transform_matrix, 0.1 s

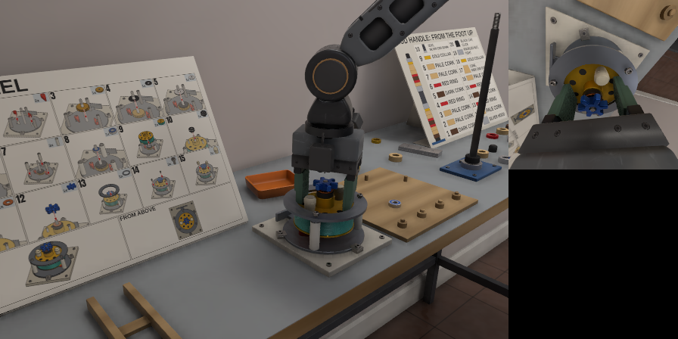R 452 266 826, 0 1 -100, -90 -43 -1, 61. Base. Camera 57 778 1119, 68 -63 -36, -68 -73 -1
matrix: 0.432 -0.902 0.003 0.452 -0.902 -0.432 0.005 0.266 -0.004 -0.005 -1.000 0.826; gripper: 0.061
base: 0.000 0.000 0.000

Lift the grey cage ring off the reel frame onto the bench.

matrix: 0.432 -0.902 0.005 0.452 -0.902 -0.432 0.006 0.266 -0.004 -0.007 -1.000 0.831; gripper: 0.064
